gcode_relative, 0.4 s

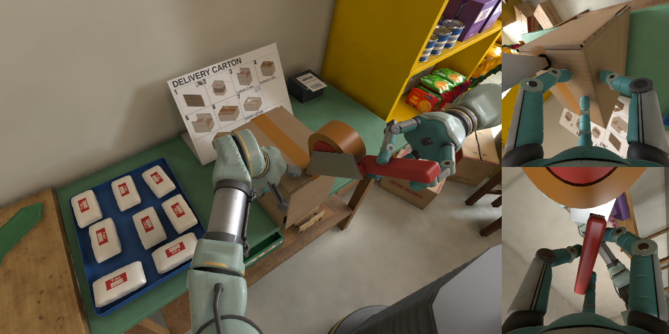R 411 115 383, -2 100 -9, -84 -6 -54, 55, tips 0 -11 144, 41 8 145, -39 37 146. L 597 201 209, 23 -54 -81, -31 75 -59, 49, tips 0 33 147, 30 -16 146, -26 -16 146. Base. Camera 275 448 733, 55 -30 -78, -49 -87 -2

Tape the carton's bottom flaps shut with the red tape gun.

T1 G91 G1 X0.5 Y-0.3 Z-0.1 A0.0 B0.0 C0.0 S39.7
T2 G91 G1 X3.5 Y-0.2 Z-0.2 A0.0 B0.0 C0.0 S48.8
T2 M100 (index) -1.4 -1.5 0.9
T2 M100 (middle) -1.0 0.2 0.9
M100 (base) -3.7 -0.2 0.0
